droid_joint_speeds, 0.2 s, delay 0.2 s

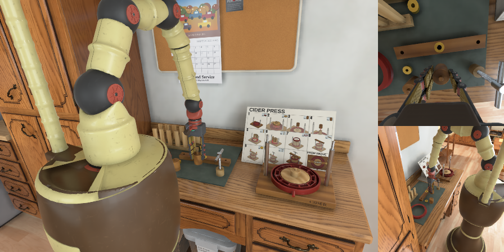R joints -3 33 44 88 1 15 -1, 536 26 86, 0 0 -100, 6 -100 0, 42. Torso joints 415. Base. Camera -343 -541 699, 76 52 -39, 53 -84 -9

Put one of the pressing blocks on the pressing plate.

[0.21, -0.42, -0.10, 0.27, 0.00, 0.24, -0.21, 0.76, 0.000, 0.000, 0.000, 0.00]
